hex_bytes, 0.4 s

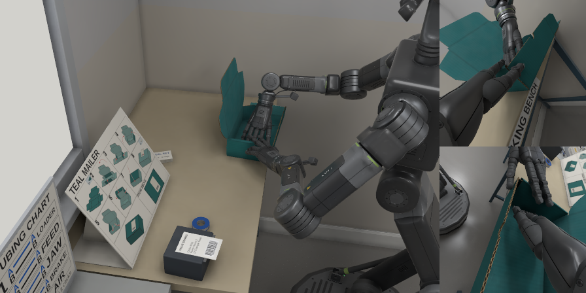R 175 1069 1531, 6 99 13, -43 14 -89, 28, tips 55 104 74, 26 141 100, 4 152 103, -18 145 98, -40 122 85. L 160 1069 1365, -28 87 40, 34 48 -81, 48, tips 70 -88 86, 33 -146 93, 6 -156 99, -14 -113 120, -32 -103 103. Base. Camera 1901, 0 59 81, 100 -1 0

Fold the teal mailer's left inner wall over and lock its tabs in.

82E8D57C7800800800B128008008008008008007FD80E7FF8008008008008008008097FA7EB7F98008018598008008008008008008008008008117EF7F9800800800800800800
